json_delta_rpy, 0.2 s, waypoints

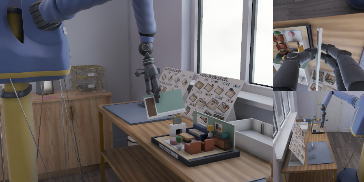R 599 -367 188, 13 -25 -96, -5 97 -25, 0, tips 0 -12 176, 15 10 178, -15 11 178. Base. Camera 195 -1858 508, 20 96 -18, 98 -20 -2

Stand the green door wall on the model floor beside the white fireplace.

{"arm": {"position": {"x": -0.7, "y": -30.5, "z": -1.3}, "rotation": {"roll": -1.6, "pitch": -0.6, "yaw": 4.0}, "thumb": {"thumb_x": 0.0, "thumb_y": 20.2, "thumb_z": -10.0}, "index": {"index_x": 0.0, "index_y": -15.2, "index_z": -7.0}, "middle": {"middle_x": 0.0, "middle_y": -15.2, "middle_z": -7.2}}}
